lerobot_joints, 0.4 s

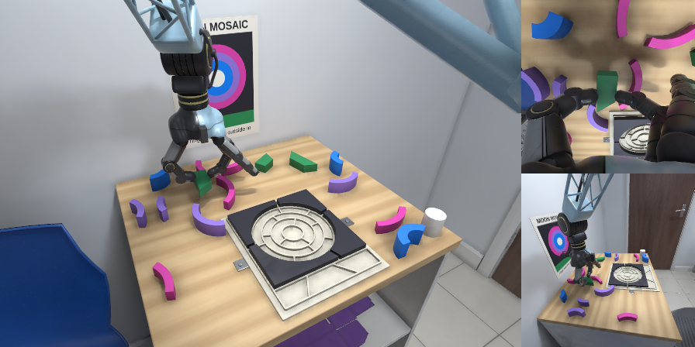R joints -37 58 -38 90 45 48 65, 785 155 61, 0 0 -100, 10 -99 0, 25, tips 0 -28 158, 30 109 169, 0 21 160, -30 115 165. Torso joints 529. Base. Camera 161 209 470, 80 -25 -55, -30 -95 -1
{"j1.pos": -36.8, "j2.pos": 58.2, "j3.pos": -38.0, "j4.pos": 89.7, "j5.pos": 45.1, "j6.pos": 48.0, "j7.pos": 65.0, "grip.pos": 17, "thumb_x.pos": 0.0, "thumb_y.pos": -27.9, "thumb_z.pos": 157.9, "index_x.pos": 30.3, "index_y.pos": 109.1, "index_z.pos": 168.9, "middle_x.pos": 0.0, "middle_y.pos": 20.9, "middle_z.pos": 160.5, "ring_x.pos": -30.3, "ring_y.pos": 115.5, "ring_z.pos": 164.9, "t1.pos": 529.1, "forward.pos": 0.0, "left.pos": 0.0, "turn_left.pos": 0.0}

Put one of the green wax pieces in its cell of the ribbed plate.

{"j1.pos": -38.3, "j2.pos": 54.2, "j3.pos": -41.1, "j4.pos": 101.9, "j5.pos": 50.3, "j6.pos": 44.1, "j7.pos": 72.8, "grip.pos": 7, "thumb_x.pos": 0.0, "thumb_y.pos": -26.1, "thumb_z.pos": 157.1, "index_x.pos": 30.3, "index_y.pos": 108.3, "index_z.pos": 169.5, "middle_x.pos": 0.0, "middle_y.pos": 17.0, "middle_z.pos": 158.2, "ring_x.pos": -30.3, "ring_y.pos": 116.2, "ring_z.pos": 164.6, "t1.pos": 530.2, "forward.pos": 0.1, "left.pos": 0.0, "turn_left.pos": 0.0}
